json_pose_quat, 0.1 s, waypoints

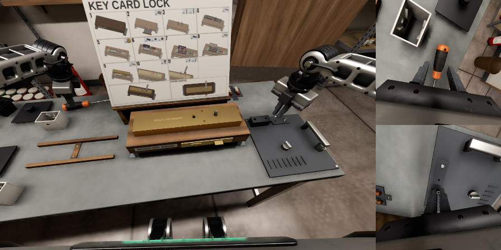R 472 -345 59, 1 0 -100, -84 -54 -1, 8. L 574 460 52, 8 31 -95, 94 29 17, 46. Base. Head -1 53. Camera 114 -2 468, 60 -1 -80, -2 -100 0
{"right": {"position": [0.472, -0.345, 0.059], "rotation": [0.002, -0.877, 0.481, -0.004], "gripper": 0.008}, "left": {"position": [0.574, 0.460, 0.052], "rotation": [0.061, -0.577, -0.800, -0.153], "gripper": 0.046}, "base": [0.000, 0.000, 0.000], "head": [-0.022, 0.922]}

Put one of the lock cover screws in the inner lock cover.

{"right": {"position": [0.451, -0.266, 0.108], "rotation": [0.001, -0.972, 0.234, -0.001], "gripper": 0.000}, "left": {"position": [0.574, 0.461, 0.052]}, "head": [-0.032, 0.917]}
